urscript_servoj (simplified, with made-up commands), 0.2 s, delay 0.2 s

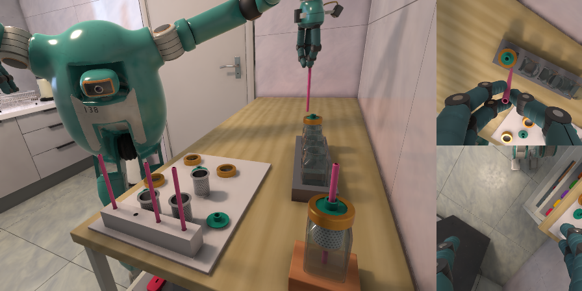R joints 133 75 -99 115 120 -84 -29, 395 -193 302, 0 0 -100, 0 100 0, 126, tips 0 -75 146, 12 74 147, -12 74 147. L joints 84 108 -65 83 -77 101 -13, 368 596 286, -6 6 -100, 98 -18 -7, 0, tips 0 6 145, 12 -11 146, -12 -4 145. Torso joints 465. Base. Camera 981 178 337, -90 20 -38, 25 96 -8
right: servoj([2.3210, 1.3163, -1.7288, 2.0063, 2.0956, -1.4668, -0.5041])
right: rq_move(0)
right: set_thumb([0.000, -0.075, 0.146])
right: set_index([0.012, 0.074, 0.147])
right: set_middle([-0.012, 0.074, 0.147])
left: servoj([1.4634, 1.8892, -1.1324, 1.4471, -1.3448, 1.7590, -0.2331])
left: rq_move(255)
left: set_thumb([0.000, 0.006, 0.145])
left: set_index([0.012, -0.011, 0.146])
left: set_middle([-0.012, -0.004, 0.145])
set_torso([0.465])
set_base([0.000, 0.000, 0.0000])

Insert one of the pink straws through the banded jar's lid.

left: servoj([1.4273, 1.9154, -1.1509, 1.3853, -1.3450, 1.7280, -0.3295])
left: set_thumb([0.000, 0.002, 0.143])
left: set_index([0.012, -0.005, 0.144])
left: set_middle([-0.012, -0.002, 0.145])
